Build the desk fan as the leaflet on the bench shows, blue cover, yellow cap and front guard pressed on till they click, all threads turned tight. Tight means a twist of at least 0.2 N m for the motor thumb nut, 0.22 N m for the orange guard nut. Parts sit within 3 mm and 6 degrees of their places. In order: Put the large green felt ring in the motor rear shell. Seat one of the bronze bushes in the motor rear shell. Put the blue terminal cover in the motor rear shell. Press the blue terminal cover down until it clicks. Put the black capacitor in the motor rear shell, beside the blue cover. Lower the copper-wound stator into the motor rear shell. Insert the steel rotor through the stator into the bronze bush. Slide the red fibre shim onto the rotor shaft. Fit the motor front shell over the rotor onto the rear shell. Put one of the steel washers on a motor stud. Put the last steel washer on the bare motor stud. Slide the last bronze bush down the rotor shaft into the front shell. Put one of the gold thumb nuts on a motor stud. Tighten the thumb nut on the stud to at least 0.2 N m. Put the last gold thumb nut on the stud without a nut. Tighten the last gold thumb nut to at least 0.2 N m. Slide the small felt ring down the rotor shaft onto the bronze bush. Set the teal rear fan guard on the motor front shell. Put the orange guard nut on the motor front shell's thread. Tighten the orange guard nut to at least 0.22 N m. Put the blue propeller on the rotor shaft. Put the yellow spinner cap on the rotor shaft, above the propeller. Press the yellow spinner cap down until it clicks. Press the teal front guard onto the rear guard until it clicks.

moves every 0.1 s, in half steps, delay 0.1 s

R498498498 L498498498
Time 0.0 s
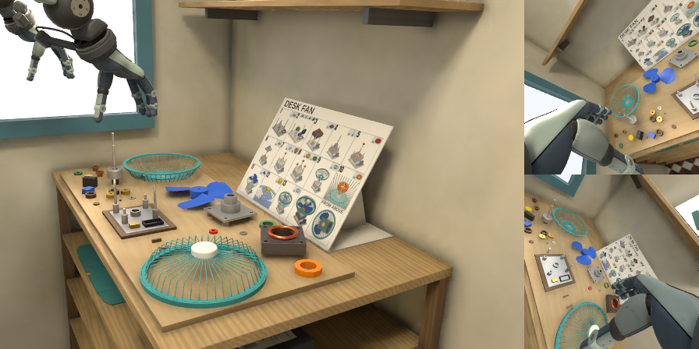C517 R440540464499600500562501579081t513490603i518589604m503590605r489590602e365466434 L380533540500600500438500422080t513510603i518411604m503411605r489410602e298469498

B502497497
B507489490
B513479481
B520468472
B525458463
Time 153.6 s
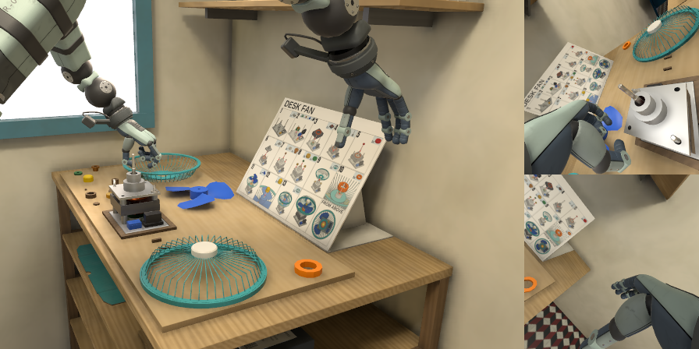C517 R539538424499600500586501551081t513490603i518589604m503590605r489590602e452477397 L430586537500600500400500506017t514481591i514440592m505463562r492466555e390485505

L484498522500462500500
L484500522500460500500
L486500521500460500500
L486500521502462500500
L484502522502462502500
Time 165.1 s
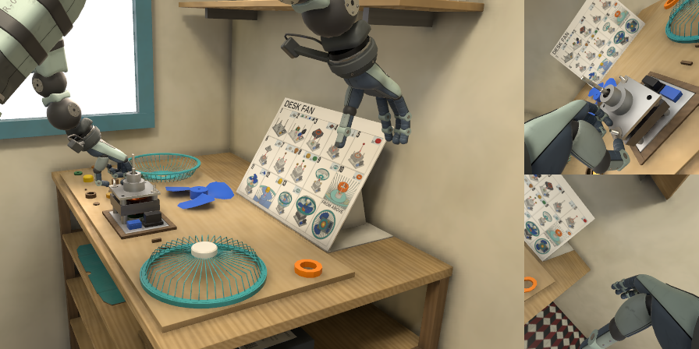C517 R539538424499600500586501551081t513490603i518589604m503590605r489590602e452477397 L418594525500600500414501449014t514480590i515442591m505463562r492466555e388480501

L495468505
L485470527
L476480552
L467492570
L462500577
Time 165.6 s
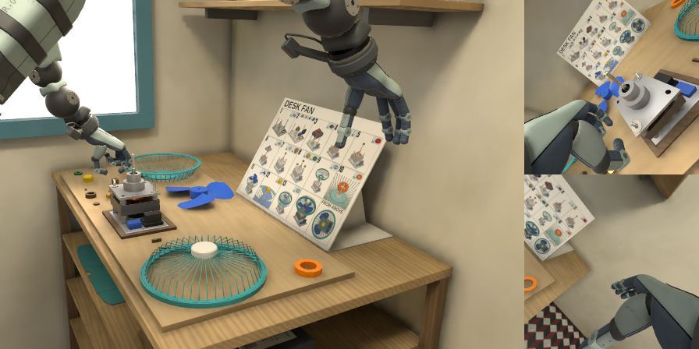C517 R539538424499600500586501551081t513490603i518589604m503590605r489590602e452477397 L414589533501600500414501449014t514480590i515442591m505463562r492466555e383477500

L468504564
L476502546
L488498521500500500500
L497496505
hold
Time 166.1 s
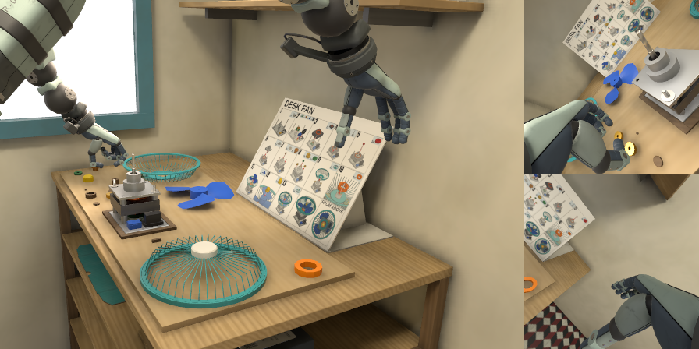C517 R539538424499600500586501551081t513490603i518589604m503590605r489590602e452477397 L408589546501600500414500450014t514480590i515442591m505463562r492466555e377480507

hold
hold
hold
L499500496
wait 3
Lt500500501i499499502m500500501
Lt501505507i499493508m499500510
Lt500516513i501481513m499490528
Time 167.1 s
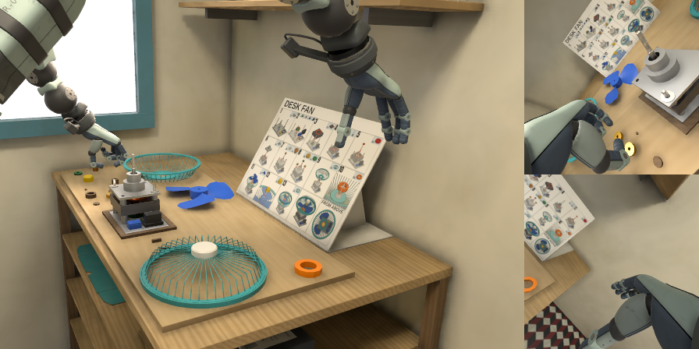C517 R539538424499600500586501551081t513490603i518589604m503590605r489590602e452477397 L408590546501600500414500449015t514480591i514441593m505463563r492466555e377481507

Lt501526512i505474510m499463540
Lt499525505i504480504m500451531
Lt498515500i504489500m501460514
Lt498507498i503496499m501478501
hold
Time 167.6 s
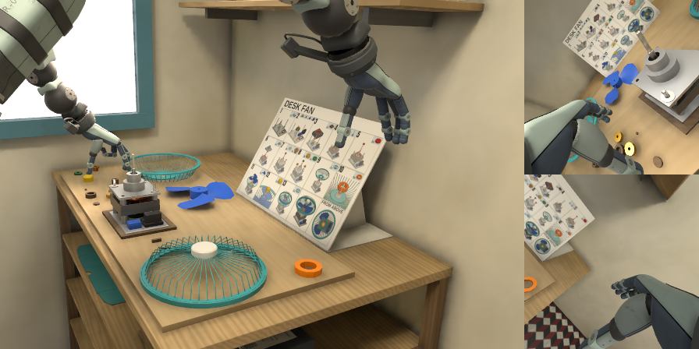C517 R539538424499600500586501551081t513490603i518589604m503590605r489590602e452477397 L408590546501600500414500449080t513509604i519412605m505416606r492466555e377481507

Lt500501500
hold
hold
L489500516500496500500t500491501i500503500m500503500
L480502541500492500500t500488501i500506500m500507500
L468506566502486500500t500487501i500508500m500510500
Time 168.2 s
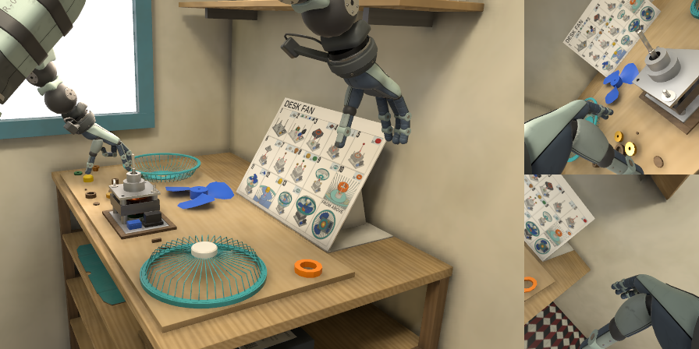C517 R539538424499600500586501551081t513490603i518589604m503590605r489590602e452477397 L408590547501600500414500449080t513508604i520415606m505411605r492466555e376481507

L461508581502482500500t500488500i500507499m500511500
L455508591502478500500t500489500i500508499m500511500
L454506595502478498500t500488500i500509500m500511500
L455506593502478498500t500494500i500510500m500511500
L457506592502480500500t500495500i500505500m500507500
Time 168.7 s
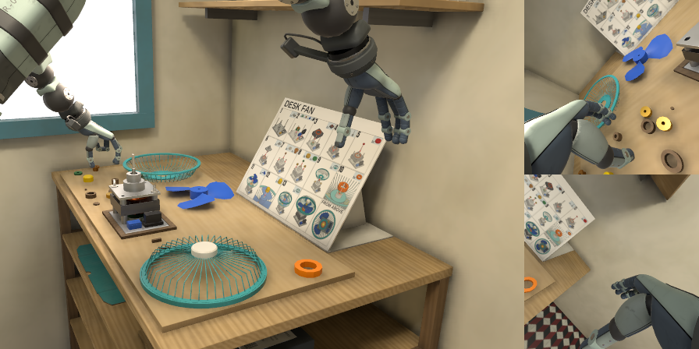C517 R539538424499600500586501551081t513490603i518589604m503590605r489590602e452477397 L398592569501600501424501435048t513489605i520428605m505428605r492466555e370488515

L457506592502480500500i500505500m500505500
L457508592502478500500t500499500i500501500m500501500
L455508591502478500500t500495499i500504499m500503499r500500498
L455506591502478500500t500501500i500501500m500501500r499500500
L458508588502480500500t500497500i500503500m500502500r500500499
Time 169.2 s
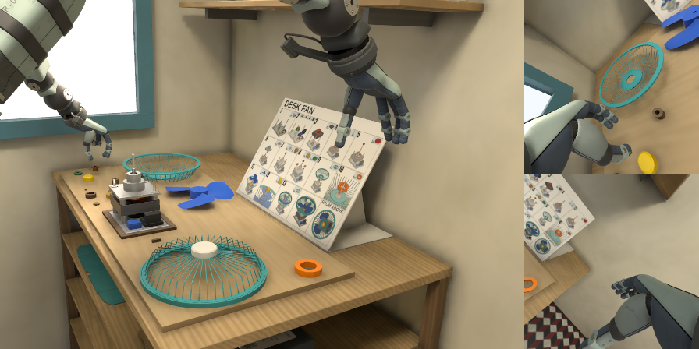C517 R539538424499600500586501551081t513490603i518589604m503590605r489590602e452477397 L386594594502600501438502422035t513484604i520436605m505436605r492466555e364501523

L463512581504482499500t500501500i500501500r500500501
L475522556504486499500
L486528529502490500500
L493518507
L498504498
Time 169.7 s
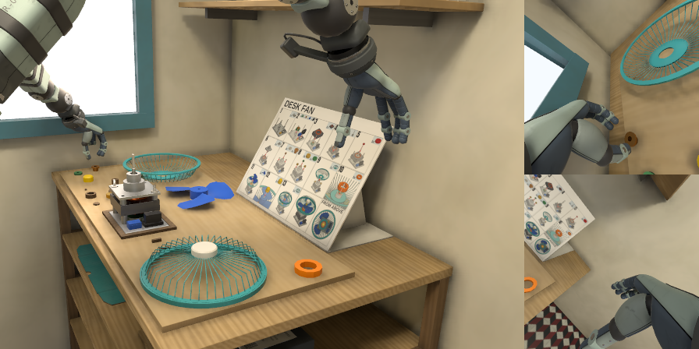C517 R539538425499600500586501551081t513490603i518589604m503590605r489590602e452477397 L378600612502600502450503414033t513484604i520438605m505437605r491466555e359518529

hold
hold
hold
hold
L499510496
L499520496
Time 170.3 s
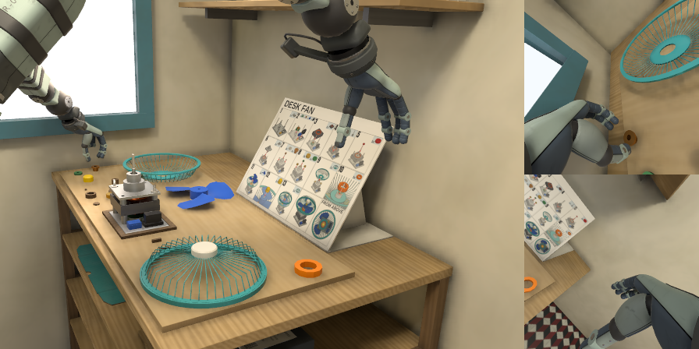C517 R539538424499600500586501551081t513490603i518589604m503590605r489590602e452477397 L378601612502600503450503413033t513484604i520438605m505437605r491466555e359519529

L499526496
L499524496
L499518496
L499510496
L500504498
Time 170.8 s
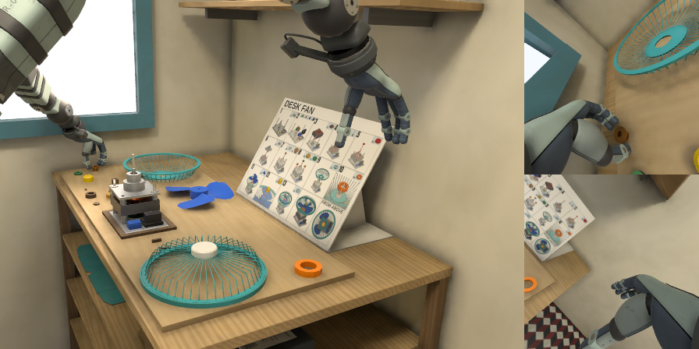C517 R539538424499600500586501551081t513490603i518589604m503590605r489590602e452477397 L378608612502600502450503413033t513484604i520438605m505438605r491466555e359524530

L499500496
hold
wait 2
Lt500497500i500503500m500503500
Lt500496500i500504500m500505500
Lt500496500i500504500
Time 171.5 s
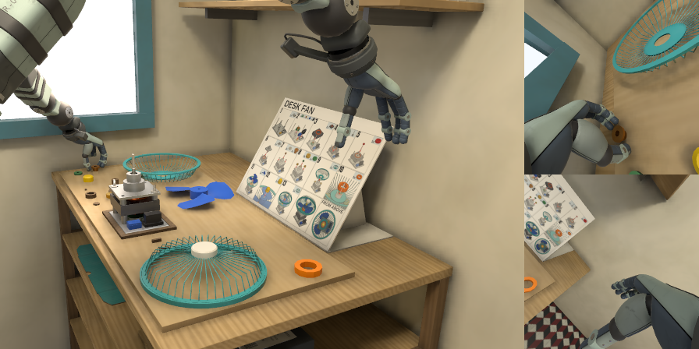C517 R539538424499600500586501551081t513490603i518589604m503590605r489590602e452477397 L378608612502600503450503413032t513483604i520439605m505438605r491466555e359525530

Lt500496500i500504500m500505500
Lt500497500i500504500m500505500
Lt500497500i500504500m500505500
Lt500497500i500504500m500505500
Lt500499500i500504500m500505500
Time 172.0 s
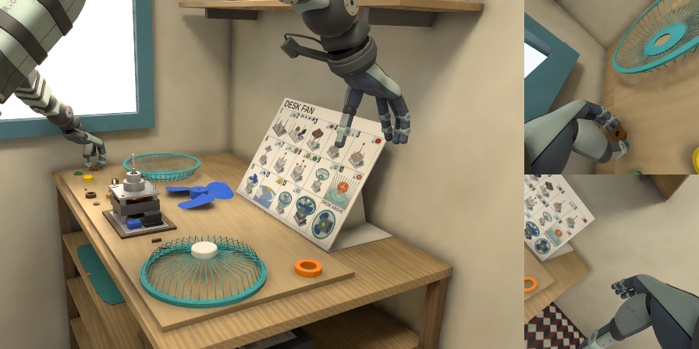C517 R539538424499600500586501551081t513490603i518589604m503590605r489590602e452477397 L378608612502600503450503413020t513478604i520445605m505446605r491466555e359525530

Li500500499m500501500
Lt500493498i500501499m500501498r500500499
Lt501489497i499502499m500502498r500500497
Lt500491498
L499490496i499504499m500504499
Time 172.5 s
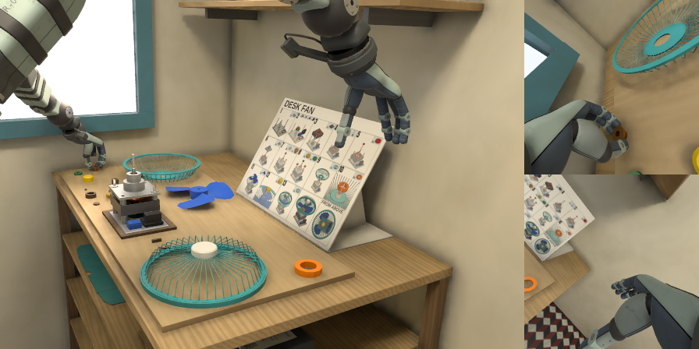C517 R539538424499600500586501551081t513490603i518589604m503590605r489590602e452477397 L378608612502600503450503413017t513476604i520446605m505448605r491466554e359525530

L499480496i500505499r500500498
L500468498r500500498
L499460496r500500498
L499464496
L499480496t501492498r500500498
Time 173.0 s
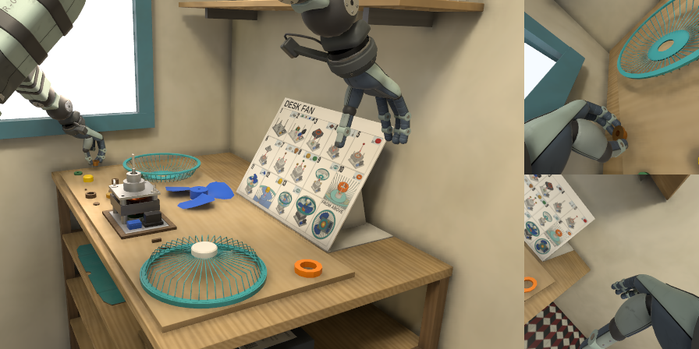C517 R539538424499600500586501551081t513490603i518589604m503590605r489590602e452477397 L378603612502600503450503413016t513476604i520446605m505448605r492466551e359521529

hold
hold
Lr500499498
L501486494
L502466489502502500500
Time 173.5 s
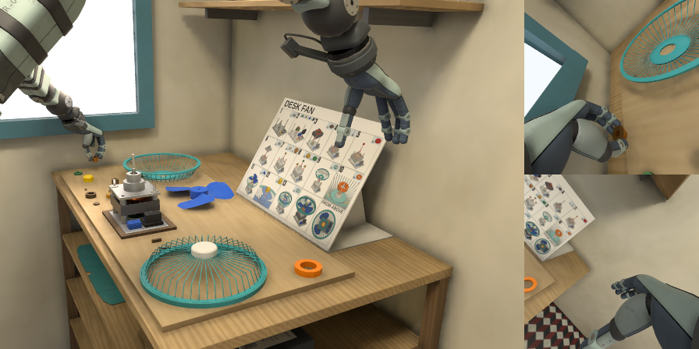C517 R539538424499600500586501551081t513490603i518589604m503590605r489590602e452477397 L378601612502600503450503413016t513476604i520446605m505448605r492466548e359519529

L515452473502506500500
L531452443500510500500r500499499
L545456420500512500500
L549460409500514500500
L550462404500516500500
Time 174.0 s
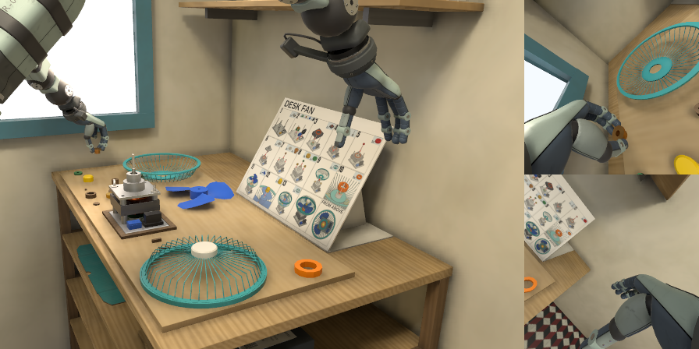C517 R539538424499600500586501551081t513490603i518589604m503590605r489590602e452477397 L384591602502600503445504417016t513476604i520446605m505448605r491464547e362503524

L550464402498516500500
L552464402498516498500
L552464404500514498500
L554464403500514500500
L552464404500516500500
